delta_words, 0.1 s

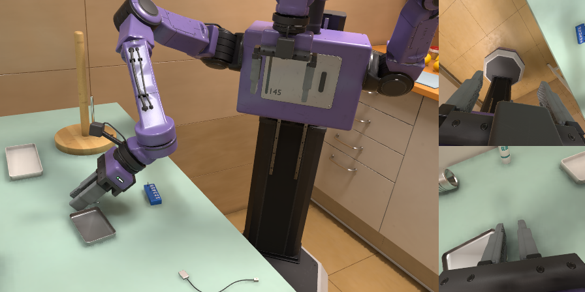R -248 502 694, -73 65 -21, -27 0 96, 22. L 146 271 799, 0 100 0, -97 0 24, 94. Camera 525, 4 46 89, 100 -8 0

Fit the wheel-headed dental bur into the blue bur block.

R right 10 up 11 away 6 tipaway 0
